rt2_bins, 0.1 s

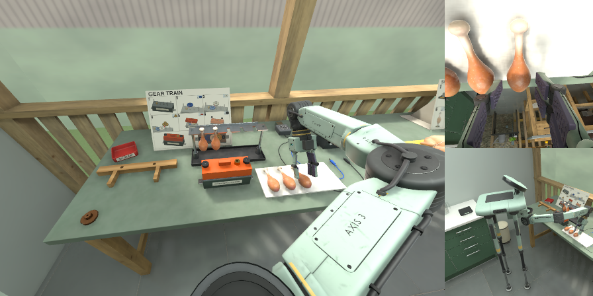R 705 -168 864, -47 -30 -83, 43 -90 8, 52. Base. Head 18 40. Camera 237 26 1319, 73 23 -64, 30 -95 0

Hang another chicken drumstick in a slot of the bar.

0 126 127 122 122 138 127 143 128 128 128 128 128
